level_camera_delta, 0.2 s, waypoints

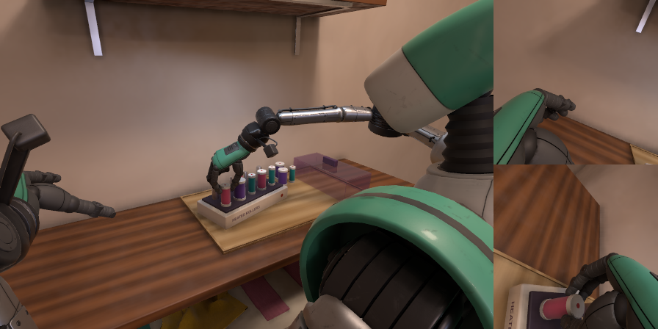R -62 339 726, -8 96 25, -97 -2 -24, 19, tips 15 29 124, 24 64 125, 6 63 125, -10 43 56, -22 42 51. L -254 192 383, 26 48 84, 88 24 -41, 96, tips 15 12 123, 21 -106 124, 4 -106 125, -13 -107 122, -28 -104 102. Base. Camera 452, 0 35 94, 100 1 0

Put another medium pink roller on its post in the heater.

R500502501500500500486t500501500i500500501m500500501r500499500l500500500 L500500500 B500500500
